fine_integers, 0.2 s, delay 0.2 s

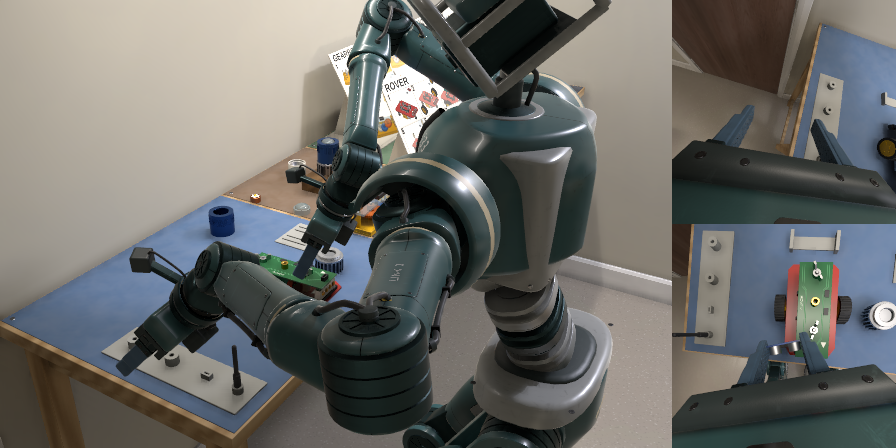R 323 74 135, 41 11 -90, 30 -95 2, 43. L 352 405 165, 67 7 -74, 9 -100 -1, 80. Base. Camera -257 911 745, 47 -75 -47, -85 -52 0
32273,7419,13500,-29861,-4644,-6756,4281,35173,40528,16469,-28896,-1260,-11146,7986,0,0,0

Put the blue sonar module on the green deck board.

30988,3287,12934,-30378,-695,-7815,3359,35180,40538,16490,-28889,-1260,-11138,7986,-4,-9,0
